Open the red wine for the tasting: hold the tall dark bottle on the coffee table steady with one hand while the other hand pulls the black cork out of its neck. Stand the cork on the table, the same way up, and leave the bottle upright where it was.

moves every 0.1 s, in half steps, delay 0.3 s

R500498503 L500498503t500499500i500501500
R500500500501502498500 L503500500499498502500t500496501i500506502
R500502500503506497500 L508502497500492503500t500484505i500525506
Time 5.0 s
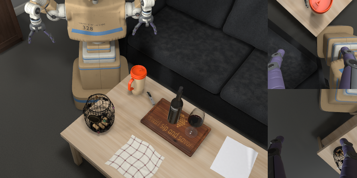C550 R369795586500600500599500510126t500426646i500574647e340724635 L531795615500600500401500490126t500575646i500426647e563727662

R501510496508518491500 L525512487499478510500t500495501i500508502e513510506
R502522491513534485500 L544522477498462517500t500485503i500524503e525522514
R503530490518546479500 L556530469497452521500t500505497i500489496e536534513
R503532490518550476500 L561534465496446523500t500495500i500508500e539538513
R502534489519550474500 L565536464495442525500t500509497i500485496e541544511
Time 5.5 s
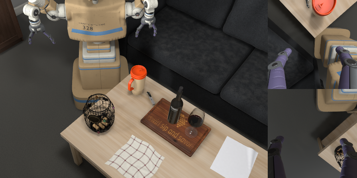C550 R369797585505600504600495500126t500426646i500574647e339725633 L535797612494600499403494478107t500564649i500441651e565728663

R502534489521550476500 L564534465496444523500i500489497e538544511
R502534489521552476500 L564534465496444523500t500507498e538548508
R502534489518552476500 L564534465496442523500i500495498
R503536490519552474500 L564536465498442524500
R503536490521552476500 L565538464498442524500
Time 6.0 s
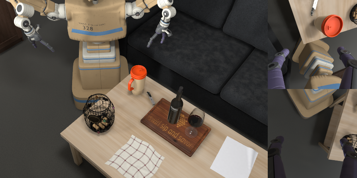C550 R371806582532594514585478452126t500426646i500574647e329737626 L552807602473596489430473434118t500568647i500434648e576739666

R502536489519552474500 L565538464496442523500
R502534491519552474500 L564536465496442523500
R504536493521552476500 L561534465496442526500
R503536490520550477500 L560534464498442524500e519566506
R502536491519552474500 L551532456498440524500e513558500
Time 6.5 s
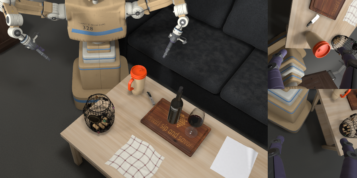C550 R373817578560580508544476414126t500426646i500574647e315756627 L569817591462587469482460410122t500570646i500431647e586757668

R504534493519552474500 L536526446496442523500
R504536493521552476500 L519520435496440523500
R505536491520552477500 L507514427496442526500
R505534491520550477500 L503512423496442526500e504574461
R504530493518546479500 L501510422496442523500e499572452
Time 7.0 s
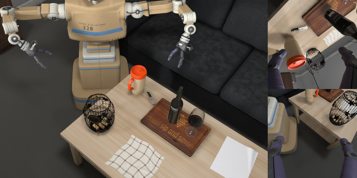C550 R374826575576564489493490401126t500426646i500574647e307783636 L583826578465577447540461417122t500570646i500431647e590774668

R504524495513536482500 L501508419496442523500
R501512498506520490500 L501508422495442525500
R502504501504510495500 L500510421496440526500
L500510421496440526500
R499498502 L500508423496444523500
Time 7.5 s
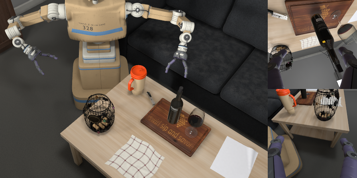C550 R376835572579552466455511411126t500426646i500574647e310809647 L584830556481569430584475453122t500570646i500431647e590792658

L499508428496446523500
L499504446496458517500
L497500466497474510500
L499498486499488504500
hold
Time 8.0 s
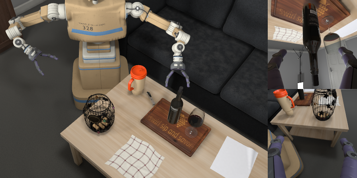C550 R376835571578552465452513413126t500426646i500574647e311811649 L584834535503566425600497501122t500570646i500431647e584804640

L499498502498498499500
hold
L502496501
hold
hold
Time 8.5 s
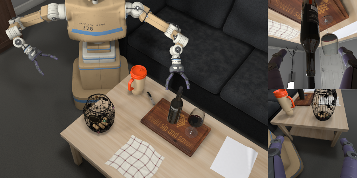C550 R376835572578552465453513413126t500426646i500574647e311811649 L584834532508565425599500510122t500570646i500431647e582806636

hold
hold
R499496504 L499494504
hold
R500496503
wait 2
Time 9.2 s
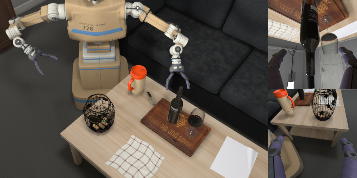C550 R376835572578551465453512413126t500426646i500574647e311811649 L585834532508565424599500510122t500570646i500431647e582806636

L499508486504502501500t500492500i500507500
L498522469509504502500t500487500i500512500
L497542448510504501500t500490500i500508500
L499556433508504499500t500494501i500512502
L499556436506502500500t500504500i500503500
L502548449t500497499i500507499
L502530467t500493499i500509499
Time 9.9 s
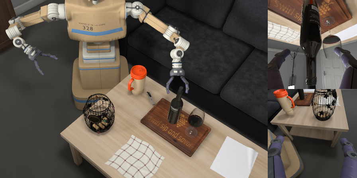C550 R376835572578552465453513413126t500426646i500574647e311811649 L584838527506568427600501508103t500559646i500440647e578806628

L500514484t500489499i500511499
L501504496t500491500i500512500
L500500500t500493500i500507500
Lt500494500i500499500
Lt500501500
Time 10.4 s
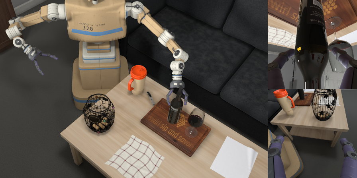C550 R376835572578552465453512413126t500426646i500574647e311811649 L585851513504571430600500506082t500551646i500453646e569805616

Lt500496500i500516499
Lt500482498i500536493
Lt500468493i500551483
Lt500466492
Lt500463490i500551480
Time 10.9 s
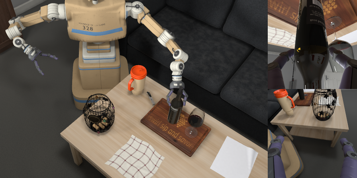C550 R376835572578551465453513413126t500426646i500574647e311811649 L585851513505571430600500507073t500545646i500455646e569805616

hold
Lt500464491i500552480
hold
Rt500505500i500494500
Rt500512500i500488500 L500490503
